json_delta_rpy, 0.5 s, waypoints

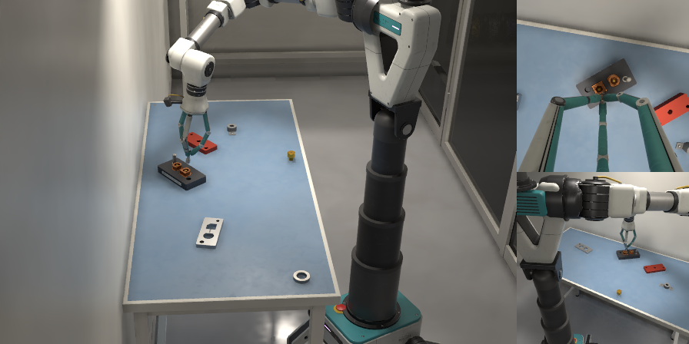R 479 -380 946, 12 -5 -99, -71 -70 -5, 5, tips 0 -10 199, 7 4 199, -7 4 200. Base. Camera 1281 1504 2113, -42 -75 -52, -88 48 1

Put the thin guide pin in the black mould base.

{"arm": {"position": {"x": 23.5, "y": 38.2, "z": -27.2}, "rotation": {"roll": 3.3, "pitch": 6.7, "yaw": 0.2}, "grip": 0.00, "thumb": {"thumb_x": 0.0, "thumb_y": 4.9, "thumb_z": -1.6}, "index": {"index_x": -8.0, "index_y": -4.2, "index_z": -3.1}, "middle": {"middle_x": 9.4, "middle_y": -4.9, "middle_z": -3.8}}, "base": {"forward": 0.0, "left": 0.1, "turn_left": 0.0}}
